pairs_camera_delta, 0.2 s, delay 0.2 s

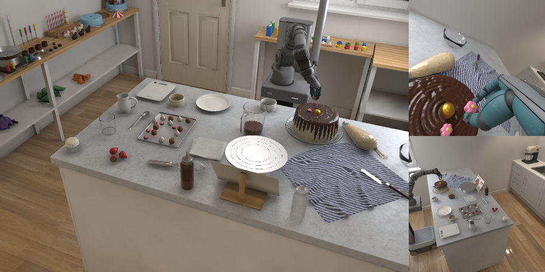R 545 -194 1964, 11 77 63, 41 54 -74, 10, tips 13 23 104, 13 55 105, 6 37 55. Base. Camera 1162, 1 -82 -57

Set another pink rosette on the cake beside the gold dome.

position x=-4 y=+77 z=+24 rotation rx=+2.4 ry=-5.2 rz=-11.6 grip=-10 thumb thumb_x=+1 thumb_y=+7 thumb_z=-2 index index_x=+1 index_y=-6 index_z=-1 middle middle_x=+0 middle_y=+0 middle_z=+0 | base forward=+0 left=+0 turn_left=+0.0
